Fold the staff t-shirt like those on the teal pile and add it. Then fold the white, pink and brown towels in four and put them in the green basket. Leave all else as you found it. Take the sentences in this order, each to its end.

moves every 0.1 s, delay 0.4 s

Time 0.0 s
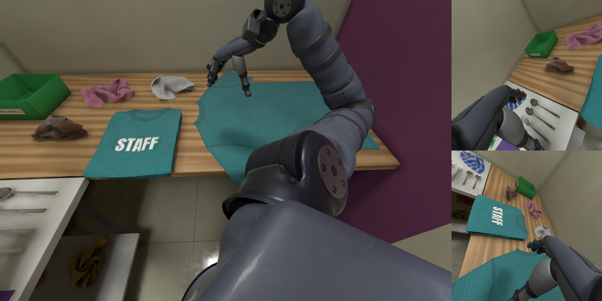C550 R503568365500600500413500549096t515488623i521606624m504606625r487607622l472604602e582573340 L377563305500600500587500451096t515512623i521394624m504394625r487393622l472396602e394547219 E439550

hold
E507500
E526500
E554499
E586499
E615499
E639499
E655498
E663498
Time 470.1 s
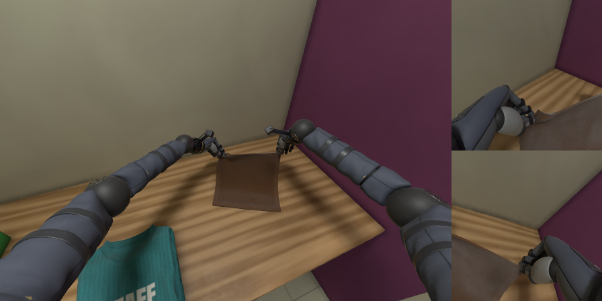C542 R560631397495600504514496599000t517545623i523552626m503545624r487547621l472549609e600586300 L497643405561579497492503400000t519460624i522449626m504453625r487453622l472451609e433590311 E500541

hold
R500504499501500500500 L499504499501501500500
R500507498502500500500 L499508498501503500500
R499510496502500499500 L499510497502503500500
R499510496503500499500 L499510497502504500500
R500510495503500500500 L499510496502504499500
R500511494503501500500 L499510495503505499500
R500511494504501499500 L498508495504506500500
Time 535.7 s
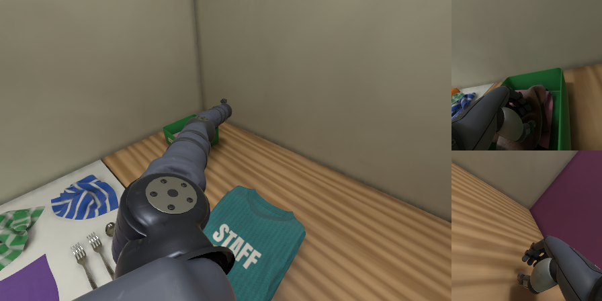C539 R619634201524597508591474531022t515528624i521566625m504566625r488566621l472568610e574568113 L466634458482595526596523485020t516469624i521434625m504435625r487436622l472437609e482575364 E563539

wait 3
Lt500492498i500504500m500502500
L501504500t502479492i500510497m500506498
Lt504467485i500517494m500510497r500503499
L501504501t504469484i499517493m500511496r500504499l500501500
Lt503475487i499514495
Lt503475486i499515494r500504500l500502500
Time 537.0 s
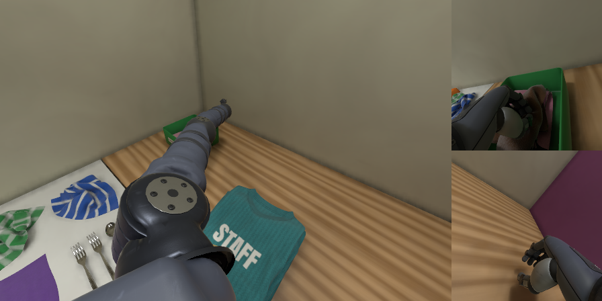C539 R619634201524597508591474531022t515528624i521566625m504566625r488566621l472568610e574568113 L466634458482595526596523485001t516456621i520440624m504439624r487438622l472438609e482575364 E563539

L500504501r501507497
Lt503472484r501507497l500502500
Li498519492m501511495
L501504500
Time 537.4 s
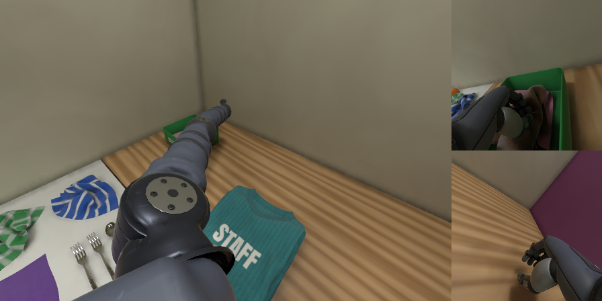C539 R619634201524597508591474531022t515528624i521566625m504566625r488566621l472568610e574568113 L466634458482595526596523485001t517456621i521440624m504440625r487440622l472441609e483575364 E563539

L500504500i499520492
Lt504471484
hold
Lm500511496l500501500
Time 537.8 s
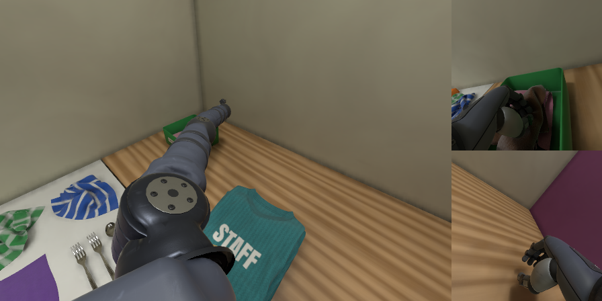C539 R619634201524597508591474531022t515528624i521566625m504566625r488566621l472568610e574568113 L465634458482595526596523485001t516456621i519440624m504441625r487443621l472443609e482575364 E563539

Lt503470483
hold
Li498521492m500512495
Li498521491l500501500
hold
Lt502469482i497521491
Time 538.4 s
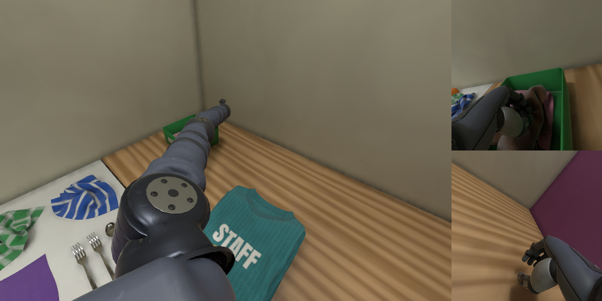C539 R619634201524597508591474531022t515528624i521566625m504566625r488566621l472568610e574568113 L465634458482595526596522485000t518457622i523440625m504442625r488444620l472444609e481575364 E563539

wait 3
L500501500
L501500500500499499500
L500498500
L500496499
L498494499500499499500
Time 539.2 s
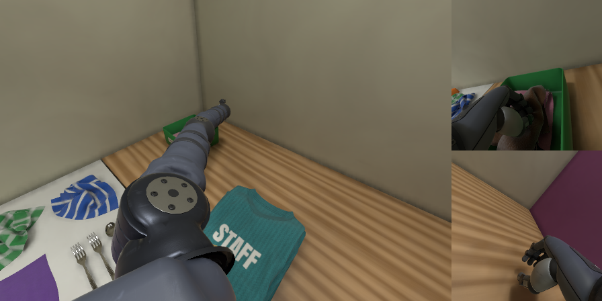C539 R619634201524597508591474531022t515528624i521566625m504566625r488566621l472568610e574568113 L465634458482595526596522485000t517457622i521440625m503443625r488445620l472445609e481575364 E563539

L497494499l500501500
L497493499500499499500t503468482
L496492499500499499500m502511495
L496491499499499499500i498522491
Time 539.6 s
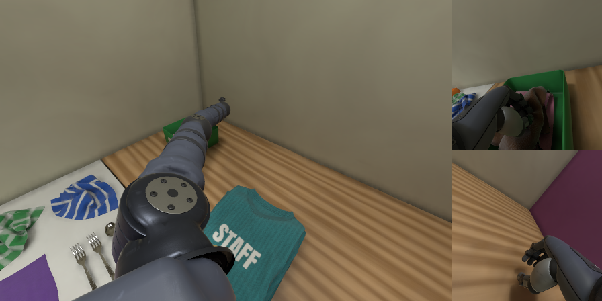C539 R619634201524597508591474531022t515528624i521566625m504566625r488566621l472568610e574568113 L465632457483595526597522486000t517457622i521440625m503443625r488446620l472445609e478573365 E563539

L495491498499499499500
L495491498500499499500m501512494
L494490499500499499500
L493490499499498499500
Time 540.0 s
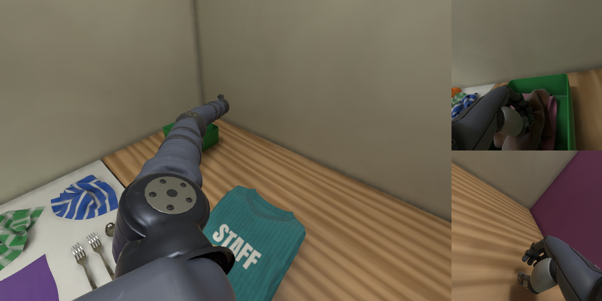C539 R619634201524597508591474531022t515528624i521566625m504566625r488566621l472568610e574568113 L463628457483595525597520487000t517456622i519440625m504443625r488447620l472446609e475571365 E563539

L492490499499498499500
L492491499
L491491499500499499500
L490492498499499499500
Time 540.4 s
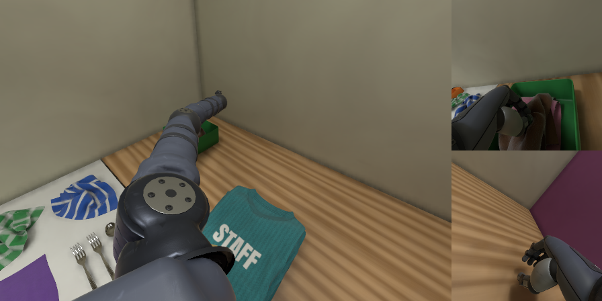C539 R619634201524597508591474531022t515528624i521566625m504566625r488566621l472568610e574568113 L461624456484596524598519489000t515456622i516440625m504443625r488447619l472446609e471568365 E563539

L490493498499499499500
L491494499500499499500
L491495499500498499500
L491497499
